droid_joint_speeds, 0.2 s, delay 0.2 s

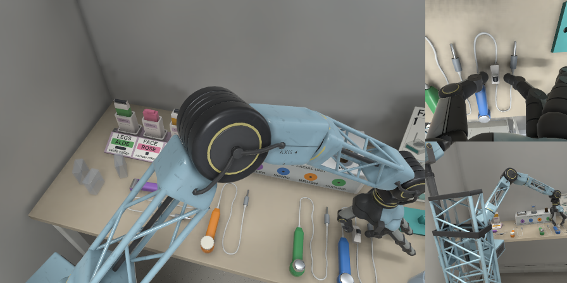R joints 17 44 -29 85 22 55 27, 679 -455 38, 1 -5 -100, 21 -98 5, 32, tips 0 -29 176, 30 125 157, 0 26 178, -30 125 157. Torso joints 331. Camera 163 -264 831, 56 34 -75, 52 -86 -1

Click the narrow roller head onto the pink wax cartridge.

[0.01, 0.01, 0.01, 0.01, 0.01, -0.02, -0.01, 0.88, 0.000, 0.034, 0.001, 0.000, 0.006, -0.002, 0.000, -0.033, 0.003, 0.000, 0.000, 0.000, 0.000]
